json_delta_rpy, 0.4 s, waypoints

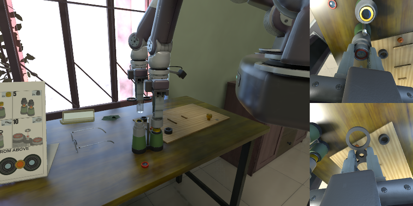R 528 -130 159, -1 0 -100, 70 -72 0, 22. L 391 -36 148, 0 0 -100, 63 -77 0, 28. Base. Camera 133 481 382, 44 -84 -33, -88 -47 3

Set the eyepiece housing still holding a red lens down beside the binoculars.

{"right": {"position": {"x": -0.1, "y": 0.4, "z": 0.2}, "rotation": {"roll": -0.1, "pitch": 0.0, "yaw": 0.0}, "grip": 0.00}, "left": {"position": {"x": -40.2, "y": 41.1, "z": -0.9}, "rotation": {"roll": 0.1, "pitch": 0.1, "yaw": 0.0}, "grip": 0.00}, "base": {"forward": -0.2, "left": 0.2, "turn_left": 0.0}}
